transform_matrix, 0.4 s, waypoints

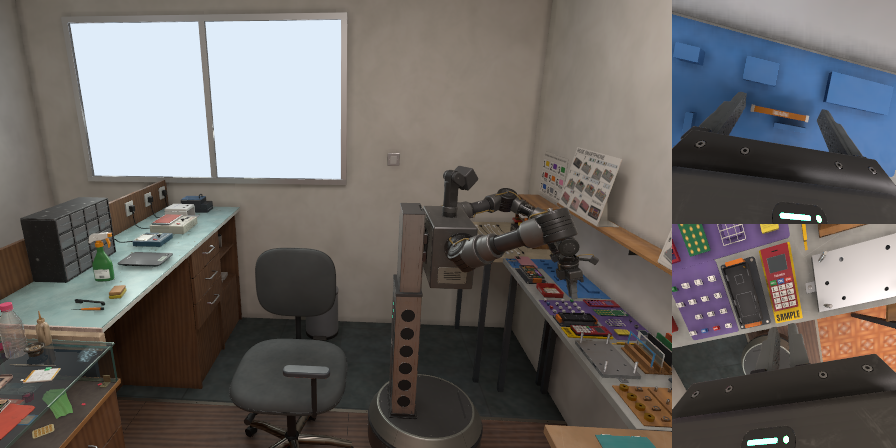R 476 -299 1014, 25 0 -97, 0 -100 -1, 13. L 703 239 892, 50 -1 -87, -1 -100 0, 97. Base. Camera -318 -1877 1754, -6 96 -29, 100 7 0
right matrix: 0.967 -0.005 0.253 0.476 -0.006 -1.000 0.004 -0.299 0.253 -0.005 -0.967 1.014; gripper: 0.013
left matrix: 0.867 -0.013 0.497 0.703 -0.010 -1.000 -0.009 0.239 0.498 0.003 -0.867 0.892; gripper: 0.097
base: 0.000 0.000 0.000

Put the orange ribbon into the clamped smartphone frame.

left matrix: 0.866 -0.013 0.500 0.703 -0.010 -1.000 -0.008 0.239 0.500 0.002 -0.866 0.869
